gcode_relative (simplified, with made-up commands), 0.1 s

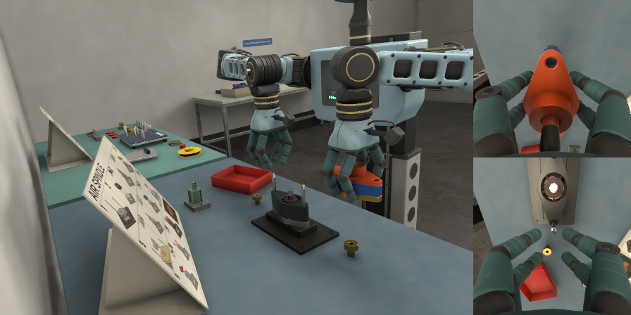R 467 10 1027, -1 -1 -100, 99 -13 -1, 26, tips 18 -21 132, 19 21 131, -19 21 131, -19 -21 131. L 505 266 1030, 0 0 -100, 99 -13 0, 42, tips 19 28 130, 19 -30 131, -19 -30 131, -19 28 131. Base. Camera 1025 597 1297, -58 -76 -30, -77 63 -11

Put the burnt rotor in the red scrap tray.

T1 G91 G1 X1.7 Y8.8 Z-0.7 A0.0 B0.0 C0.0 S25.9
T2 G91 G1 X1.1 Y11.1 Z-0.1 A0.0 B0.0 C0.0 S26.6
